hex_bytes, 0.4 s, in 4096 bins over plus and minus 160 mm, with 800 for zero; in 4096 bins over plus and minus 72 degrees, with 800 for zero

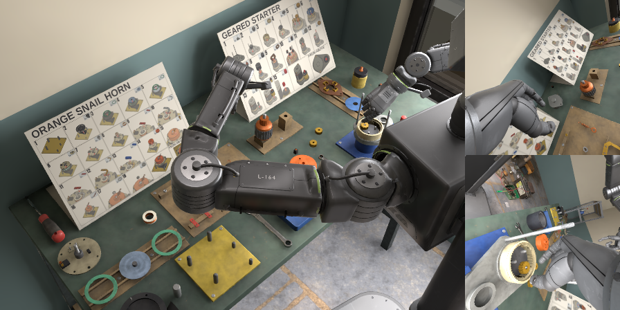R 385 1044 1089, -34 90 27, -63 0 -78, 16, tips 13 19 105, 13 57 106, 5 37 53, -8 34 48, -19 34 44. L -12 892 980, -2 100 1, 19 1 -98, 19, tips 13 -17 104, 13 -62 105, 6 -36 62, -8 -34 55, -18 -33 50. Base. Camera 1164, -1 74 67, 100 1 0

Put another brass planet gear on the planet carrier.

68D6E84F883882C8F7D5F80081A7FE8008008008007F48318007FF83D80A7F482EAE86D27F486478B9B0C2E800800800800800800800800800800800800800800800800800800
